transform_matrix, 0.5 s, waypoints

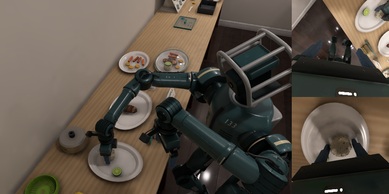R 580 -156 25, 0 0 -100, -38 -93 0, 70. L 407 88 316, 0 0 -100, 0 -100 0, 110. Base. Camera 633 521 1039, -24 -68 -69, -94 33 0
right matrix: 0.925 -0.379 0.002 0.580 -0.379 -0.926 -0.002 -0.156 0.002 0.001 -1.000 0.025; gripper: 0.070
left matrix: 1.000 0.000 0.000 0.407 0.000 -1.000 0.000 0.088 0.000 0.000 -1.000 0.316; gripper: 0.110
base: 0.000 0.000 0.000

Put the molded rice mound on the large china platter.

right gripper: 0.053
